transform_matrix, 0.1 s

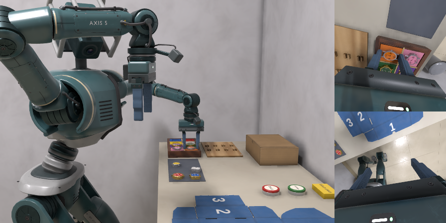R 306 -327 1114, 0 0 -100, 0 -100 0, 110. L 387 368 843, 0 0 -100, -99 -14 0, 47. Base. Camera 463 -1136 1246, -12 98 -16, 99 12 -1
right matrix: 1.000 0.001 0.001 0.306 0.001 -1.000 -0.001 -0.327 0.001 0.001 -1.000 1.114; gripper: 0.110
left matrix: 0.136 -0.991 -0.003 0.387 -0.991 -0.136 0.001 0.368 -0.001 0.003 -1.000 0.843; gripper: 0.047
base: 0.000 0.000 0.000

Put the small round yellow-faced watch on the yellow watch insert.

right matrix: 1.000 0.001 0.001 0.306 0.001 -1.000 -0.001 -0.326 0.001 0.001 -1.000 1.114
left matrix: 0.127 -0.992 -0.002 0.386 -0.992 -0.127 0.001 0.365 -0.001 0.002 -1.000 0.857; gripper: 0.045
